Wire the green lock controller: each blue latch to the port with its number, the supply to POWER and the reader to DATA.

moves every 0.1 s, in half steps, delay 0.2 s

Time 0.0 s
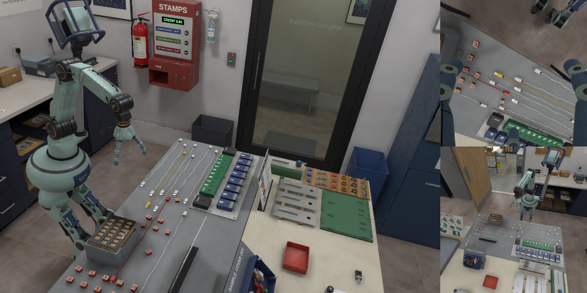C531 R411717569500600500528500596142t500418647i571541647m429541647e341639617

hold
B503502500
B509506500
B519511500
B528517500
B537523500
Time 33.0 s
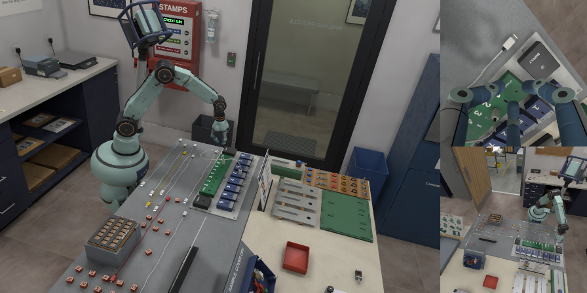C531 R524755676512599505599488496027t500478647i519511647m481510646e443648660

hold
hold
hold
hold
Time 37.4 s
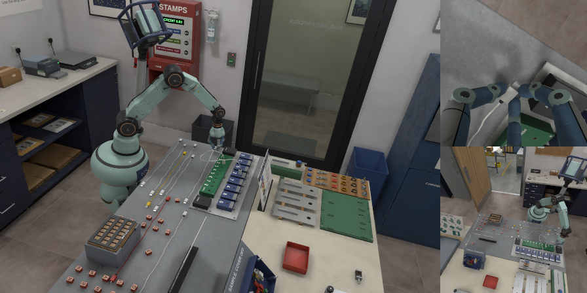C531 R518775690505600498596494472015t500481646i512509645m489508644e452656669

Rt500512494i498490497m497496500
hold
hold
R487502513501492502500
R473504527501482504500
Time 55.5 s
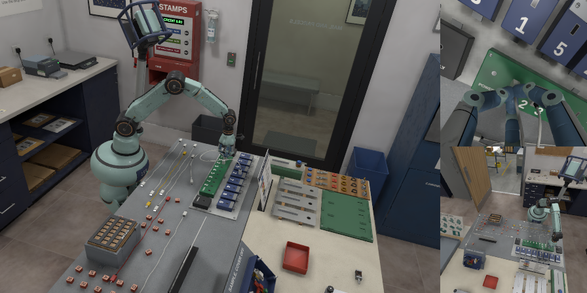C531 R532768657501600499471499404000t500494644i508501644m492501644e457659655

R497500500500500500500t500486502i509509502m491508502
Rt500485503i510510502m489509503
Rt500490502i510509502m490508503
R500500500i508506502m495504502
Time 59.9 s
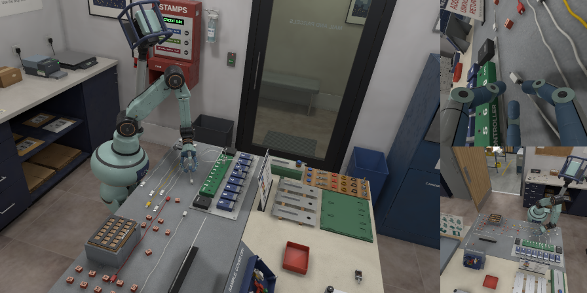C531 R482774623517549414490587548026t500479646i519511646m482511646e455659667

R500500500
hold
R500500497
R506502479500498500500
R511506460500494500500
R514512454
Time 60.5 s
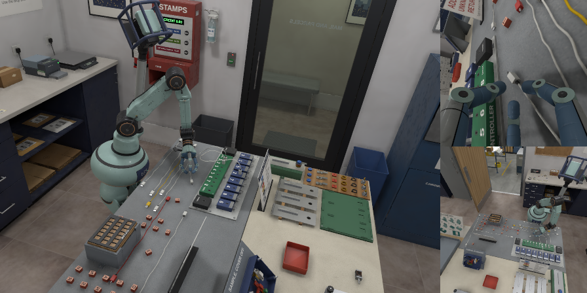C531 R482775622517549415491587548026t500479646i519511646m482511646e456659666

R512516458500496500500
R510518471
R505520481t500505500i496498500m503498500
R502520490
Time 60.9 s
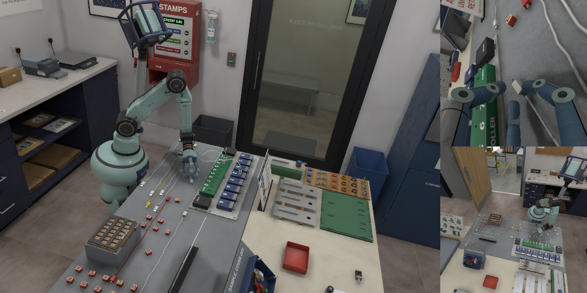C531 R485778613520549415489587548026t500479646i519511646m482511646e459662660

R502516496t500505500i496498500m504498500
R502512499t500505500i496497500m504498500
R500508500t500505500i496498500m504498500
R499506498t500505500i495500500m504499500
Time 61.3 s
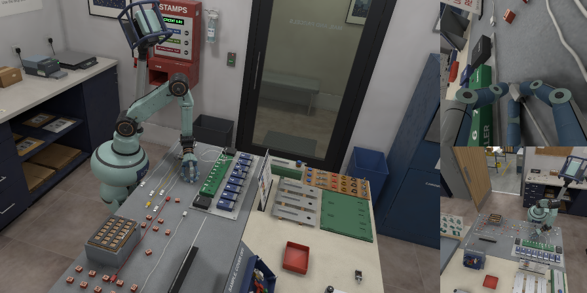C531 R485781611520549415489587548016t500485646i515507646m485507646e462665659

R500506497i494500500m505500500
Rt500505497i491498496m508498496
Rt500514491i481493488m519493488
R500494500t500522485i472488478m528488479
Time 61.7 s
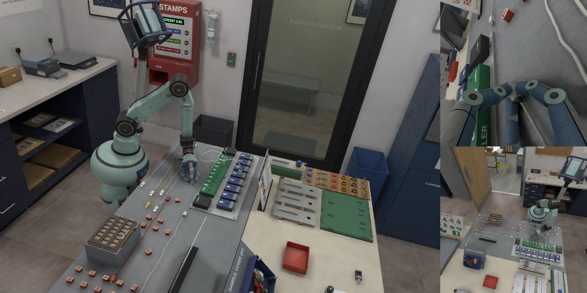C531 R485782611520549415489587548009t500489647i512503647m487504646e462665659

R500482500t500522486i472488478m528488479
R500468500t500519488
R500462500m528487479
R500458500t500517489
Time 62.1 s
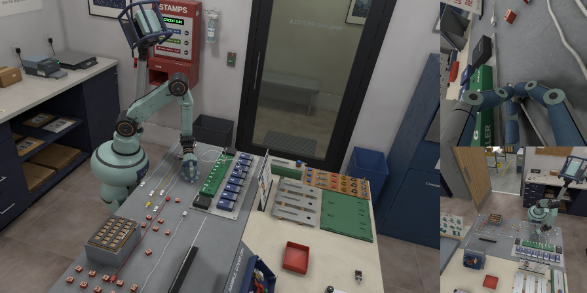C531 R485778611520549415489587548005t500493644i511503645m488504645e459662659

R500460500
R500476500
hold
hold
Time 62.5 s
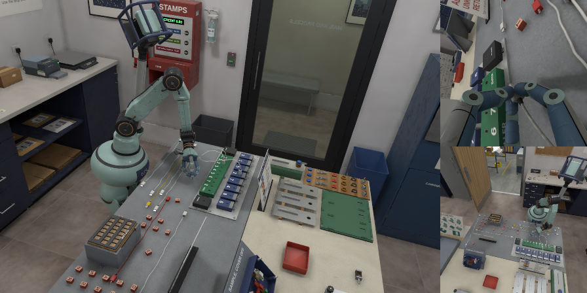C531 R485771611520549415489587548005t500493644i511503645m488504645e453656658

R500500500
hold
R500492500
R501478502502502499500
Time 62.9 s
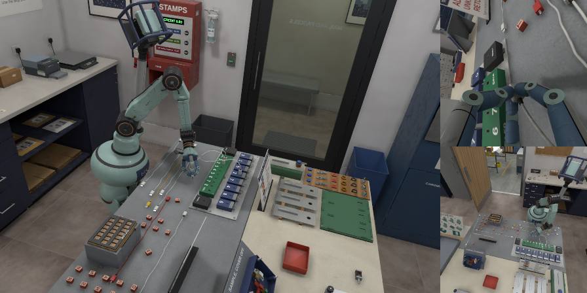C531 R485771611520549415489587548005t500493644i511503645m488504645e453656658

R511454507506510495500
R523430515514520486500
R541420523520530478500
R557424533527540473500t500517490i472488478m529488478
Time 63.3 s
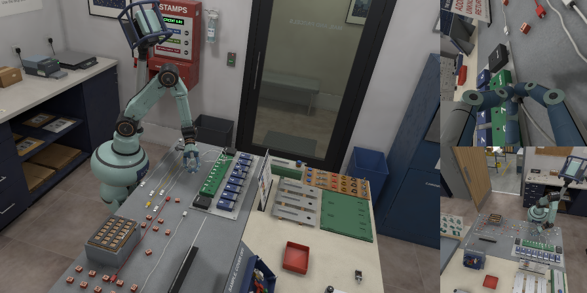C531 R488761612516553417497585553005t500493644i511503645m488504645e444649658

R570440540531544469500
R578462544531546466500
R578480544530548467500
R576492544533548467500
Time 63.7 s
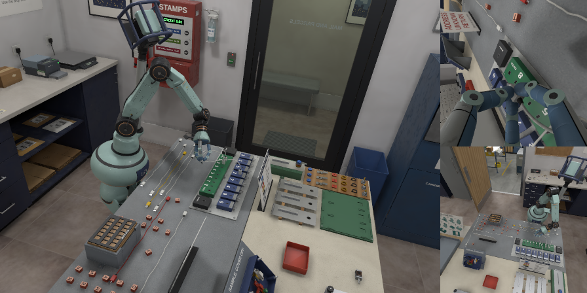C531 R501749621505567426534568565005t500493644i511503645m489504645e438645658

R572496542533546467500
R569498539531546466500
R569500539531546466500
R567500540531546466500
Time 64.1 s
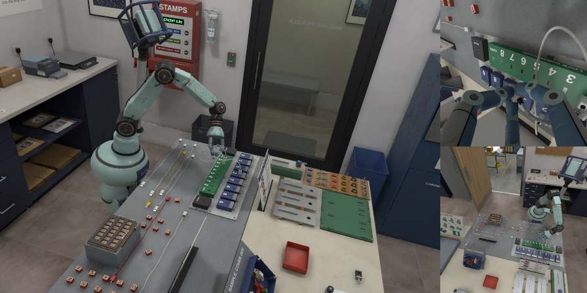C531 R517748631500583444571540558005t500493644i511503645m489504645e445649658

R567500540531546466500
R567500540531546466500t500519488i472487479m528486479
R570500540533546465500
R573500543533546465500
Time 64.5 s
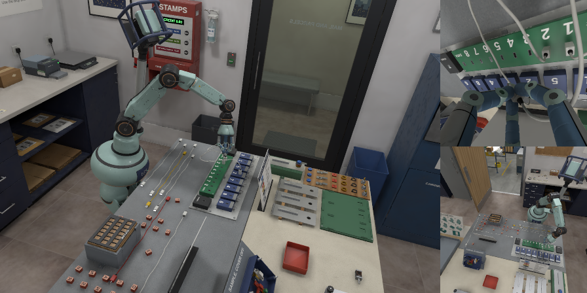C531 R532748640506593463594508534005t500493644i511503645m489504645e450654657

R575502546531546466500
R581506550531546466500
R580520548531542469500
R570542543528538471500
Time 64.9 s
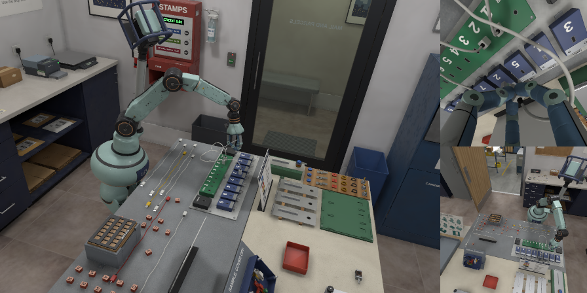C531 R550749651520596481598479498005t500493644i511503645m489504645e456658657

R550560531522530476500
R521568516511518485500
R504562505505508493500
R500544500
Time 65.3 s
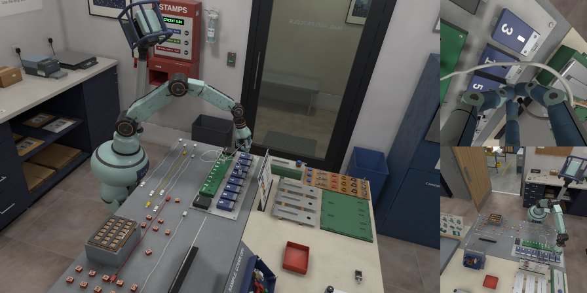C531 R561760658533594490590466472005t500493644i511503645m489504645e462665658

R499524498
hold
R498502501
hold
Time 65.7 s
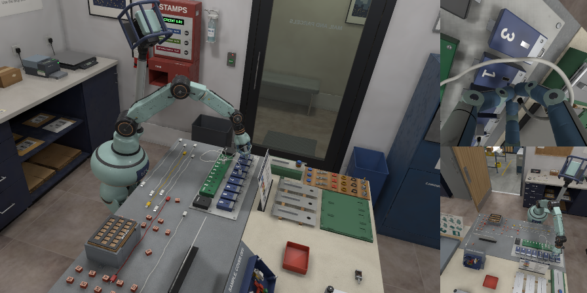C531 R561766658533594491589465471005t500493644i511503645m489504645e464667658

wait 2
R499504498500498500500
R497508497
R497510497503498500500
R496510498
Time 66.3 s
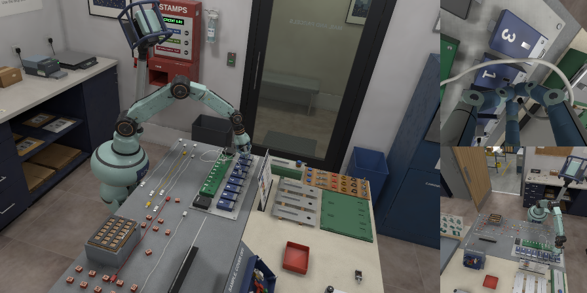C531 R561767658534594491589465472005t500493644i511503645m489504645e464667658

R497510500
R497508500
R500508500
R500508500
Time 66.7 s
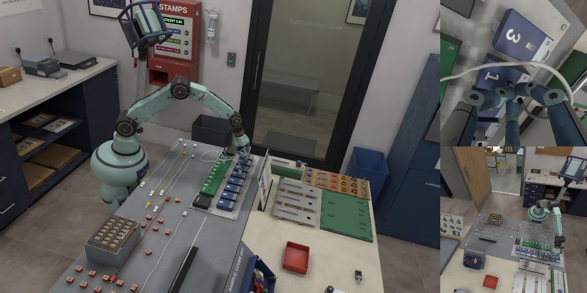C531 R560769657534594492590466472005t500493644i511503645m489504645e464667657

R498508501499500496500
R496510501497500490500
R496512501495500488500
R496514501495500488500
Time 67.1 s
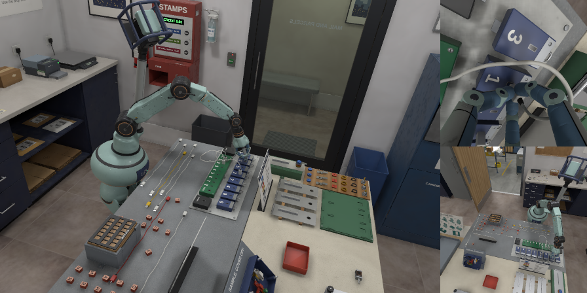C531 R560770657536593492589463472004t500493644i511504645m489504645e463666658

R498518501
R500520500
hold
hold
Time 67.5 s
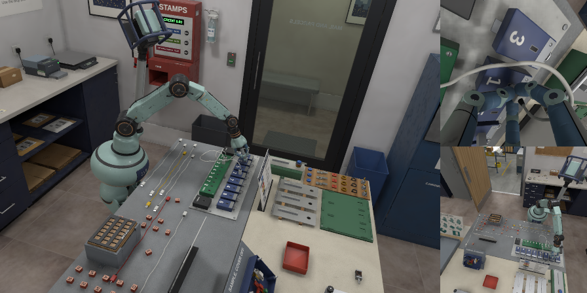C531 R559771658542590489586456473002t500497643i511503645m488504645e462665658

hold
R500506500500500500500t500513491i474488481m526488481
R497498500499502498500t500512493i475489483m525488483
R497498500t500505496i482493489m519492489
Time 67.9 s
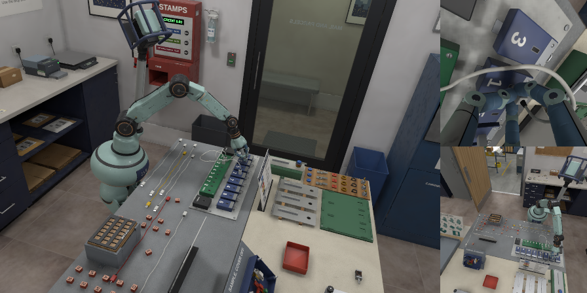C531 R559771658543590489586456473002t500497642i511503645m488504645e462665658

Rt500493501i495501497m505500497
Rt500484503i505507501m495506501
Rt500484504i507508501m494507501
Ri506508501m494507501
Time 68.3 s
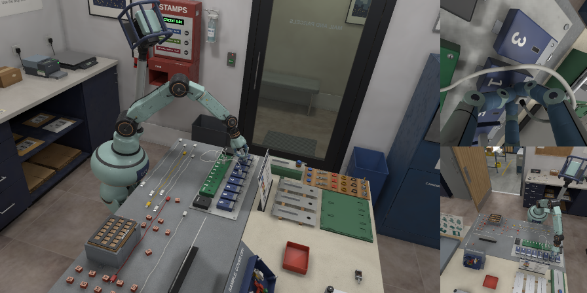C531 R559771658543590488585455473006t500493643i512503645m488504645e462665659

Rt500496501i505506501
Ri501502500m499501500
R502498499501500504500i500499500
R505492496504500517500i499498500
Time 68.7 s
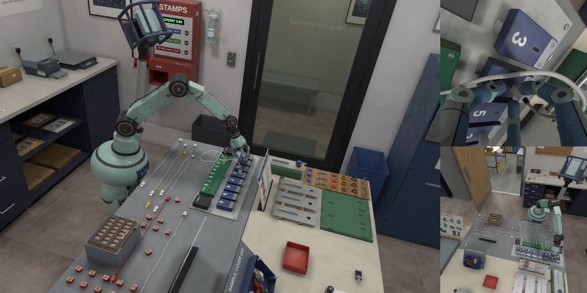C531 R559771658543590488585456473027t500479647i519512646m482511646e462665659

R509484498507500530500
R510480499508500538500
R511480501509500539500i499500500
R512482498512500539500
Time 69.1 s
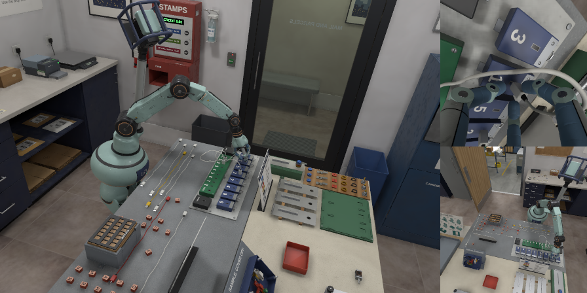C531 R559769657532594491590467472026t500479647i519510647m482511646e464668658

R509484498511500538500t500505500m504498500
R504490499506500523500
Rt500505500m504498500
Rt500505500m504497500
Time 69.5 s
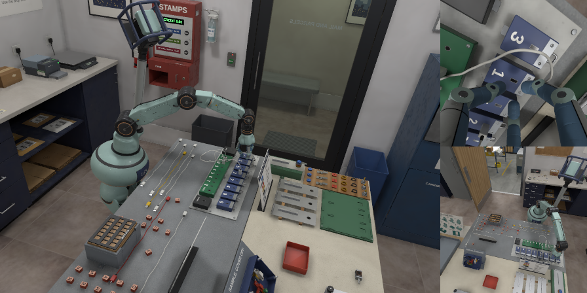C531 R561765657503600499595496471025t500480647i518510647m483510646e474683656

Rt500505500m504497500
Rt500505500m504497500
Rt500501500m502499500
Rt500504498i493496497m506497497
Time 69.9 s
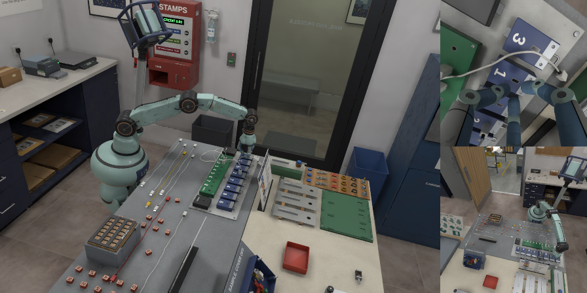C531 R561765657500600500596500471015t500488647i518510647m488507647e475686656

Rt500501500i496498500m502499500
Ri496498500
Ri498499501
Ri497498500
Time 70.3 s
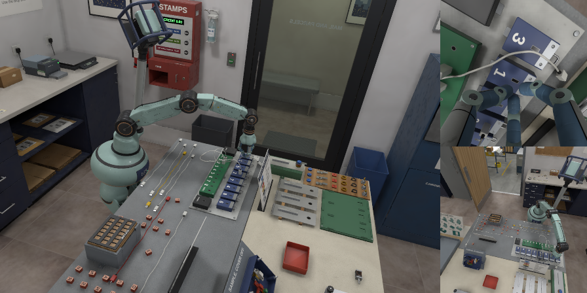C531 R561765657500600500596500470008t500490646i514508646m492505646e475686656

Ri496498500
R500508500i496498500
R500514500t500506497i494497497m507496496
R500518500t500499500i498499500m500499500
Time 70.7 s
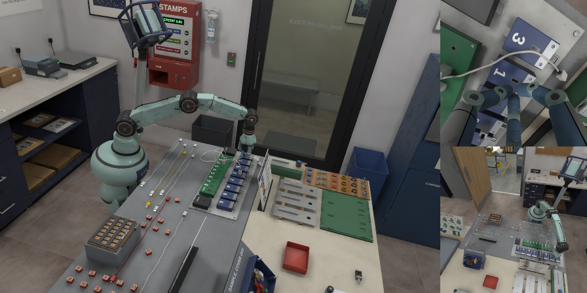C531 R561765657500600500596500470005t500490647i510506646m491505646e475686656

R500518500t500499501i500500501m499500501
R500518500t500498501m498501501
R500514500
R500512500
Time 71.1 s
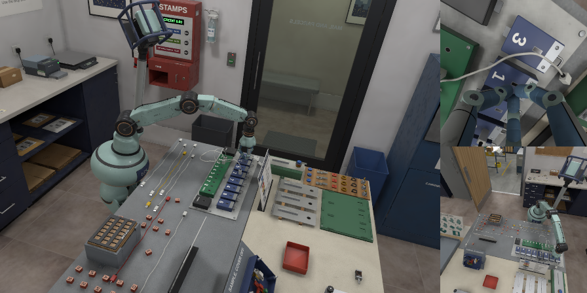C531 R561769658500600500596500470004t500490647i509505647m492504646e476687656

R500510500
hold
hold
hold
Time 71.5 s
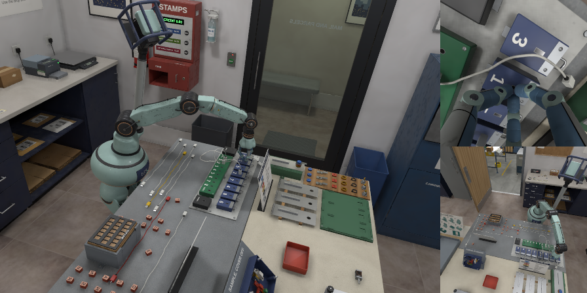C531 R561771657500600500596500470004t500490647i509505647m491505646e476688656

R500486500500498500500t500488500i510506500m490506500
R503474500498494501500t500487500i511506500m489507500
R504470502494474500500m490506500
R507474505492454496500
R511478509489442496500
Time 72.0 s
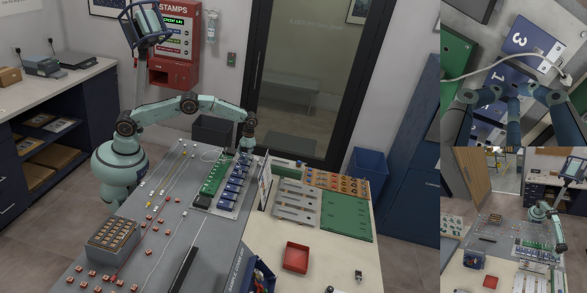C531 R561768657500600499597500475023t500479647i517510647m484510646e476687657

R512484511486436499500
R513488510486434499500
R513488510487436500500
R512490508486436502500
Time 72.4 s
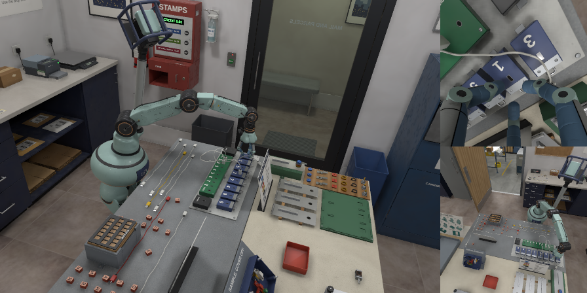C531 R564763659504599491598497519030t500477647i520511647m480512646e475686660

R512492508484436503500
R513492510484436503500
R513494510484436503500
R512494508483436504500
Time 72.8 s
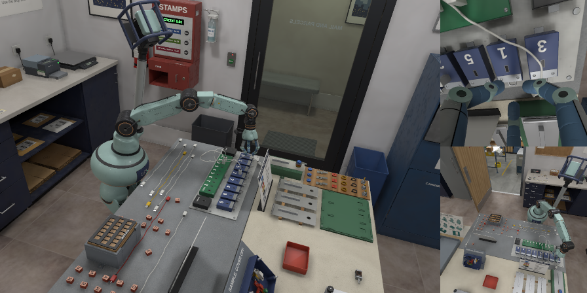C531 R566761661509598484578503563030t500477647i520511647m480512646e475686663

R512494508481436505500
R513494510481438505500
R511494509480438507500
R511494509481438508500
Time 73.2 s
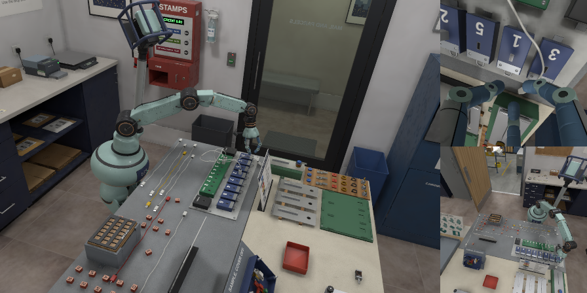C531 R570760662515596477539516591030t500477647i520511647m480512646e475686666

R513494510479438510500
R514496507476438509500
R512498508478438511500
R513496510478438511500
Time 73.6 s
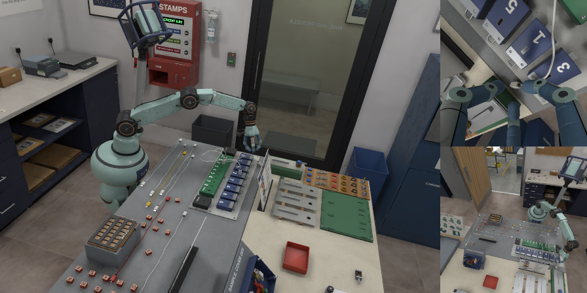C531 R572758664522593471493531595030t500477647i520511647m480512646e474685669

R516498510476440509500
R516500510475440511500
R516504510475440513500
R515510508475442513500
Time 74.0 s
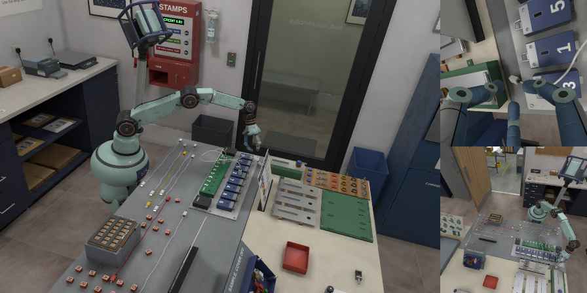C531 R576758666529590466450544575030t500477647i520511647m480512646e474685671

R514518504475446511500
R511528504481458508500
R508534501487472506500
R506536498
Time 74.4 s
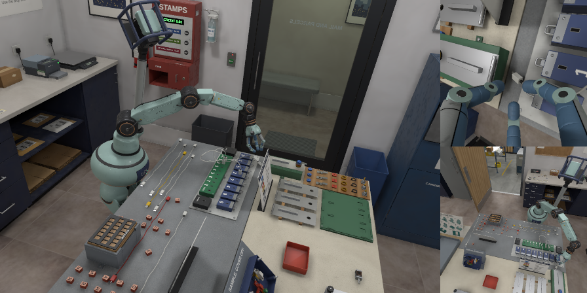C531 R579761667535586463421548538030t500477647i520511647m480512646e475687672

R503530497
R502516499500500500500
hold
hold
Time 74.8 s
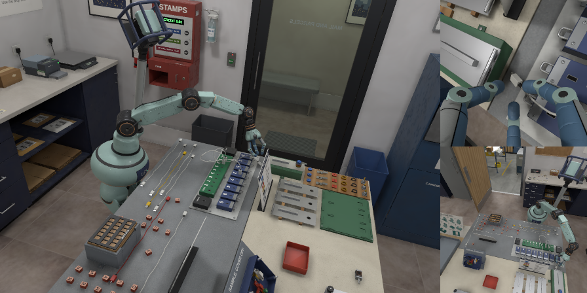C531 R580767667537585463417548529030t500477647i520511647m480512646e476690672

hold
hold
R510506494499500498500
R518512487497502497500
R520522486
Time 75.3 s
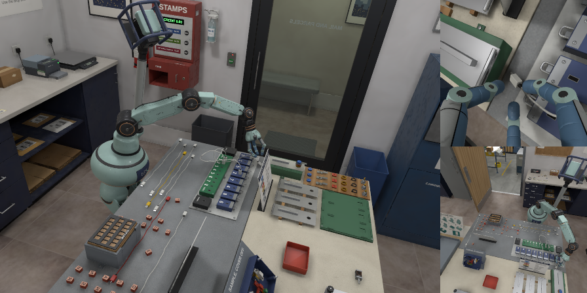C531 R581768666537585463418549529030t500477647i520511647m480512646e476691672

R518530487499502498500
R514538491
R510540494t500506500i494497500m505497500
R505532496t500512500i490494500m510494500
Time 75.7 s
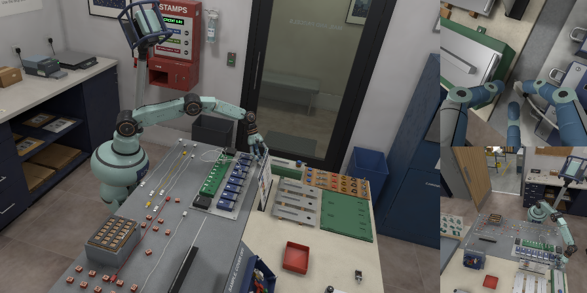C531 R585774664537584461418550530030t500477647i520511647m480512646e479699672

R502524499t500509500i493496500m508495500
Rt500506497i491495495m508495496
Rt500510493i482491488m516492489
Rt500517488i473486479m525487481
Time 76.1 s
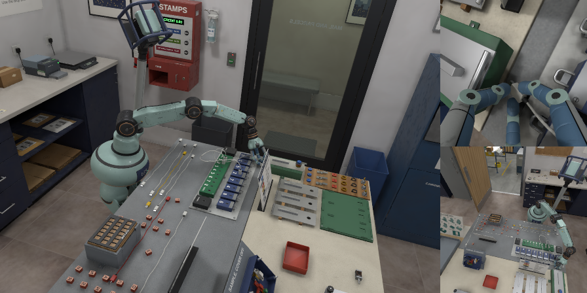C531 R585779663537584461419550529013t500487646i515507647m486506647e480702672

Rt500516490i472487479m527488481
R500500500t500510493m526491482
Rt500508495
R500496500m526492483
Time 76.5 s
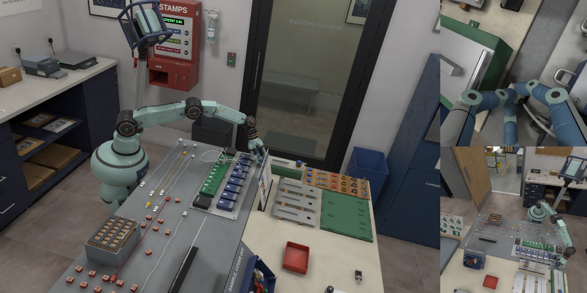C531 R586779663537584461419550529004t500496640i513503645m487501643e480702672

R500490500i472489480
R500476500
R500466500m527493483
R500458500
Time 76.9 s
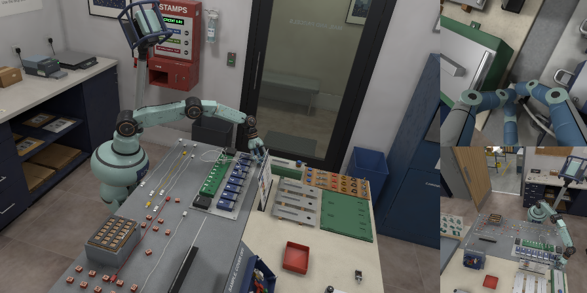C531 R586777663537584461419550529004t500496640i513503645m487501643e480701672

R500460500
R500476500m527493482
Rt500507496i471489479
hold
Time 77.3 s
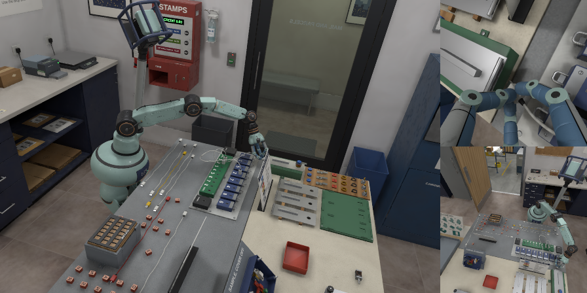C531 R586769663537584461419550529004t500496640i513503645m487501644e479698672

Rm528494482
R500498500
R500488500
R500476500503504500500
R495462497514516504500
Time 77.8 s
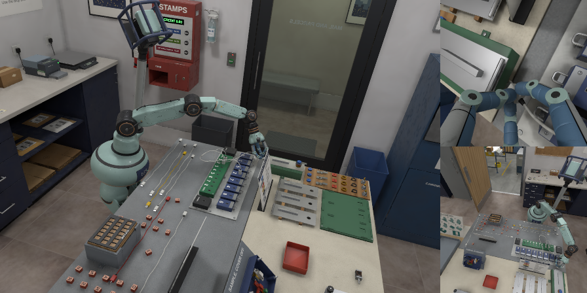C531 R586769663537584461418550529004t500496640i513503645m487502644e479698672

R489458493526530507500
R479464491536538509500m528495482
R470474489540542511500
R466482487540544511500t500506497
